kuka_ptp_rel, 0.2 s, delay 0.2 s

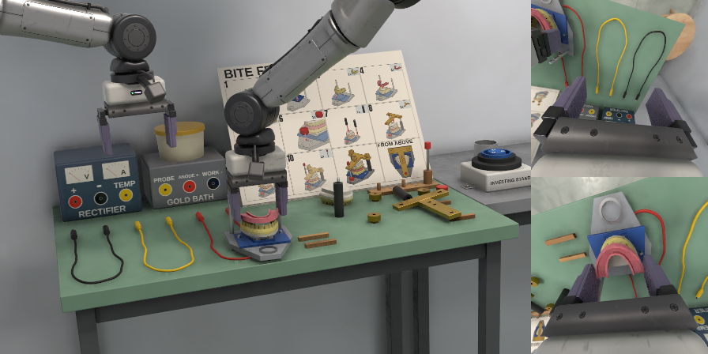R joints -42 -5 -35 82 -33 -52 51, -31 1 916, 0 0 -100, 9 100 0, 69. L joints -24 47 -70 125 -9 -74 79, -7 190 1054, 0 0 -100, 0 100 0, 94. Torso joints 745. Base. Camera -1326 369 1337, 93 -27 -26, -30 -95 -6

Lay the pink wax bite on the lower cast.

R: PTP_REL {A1 0.16, A2 -0.12, A3 0.05, A4 -0.45, A5 -0.10, A6 0.24, A7 0.13}
R: GRIP(65.5)
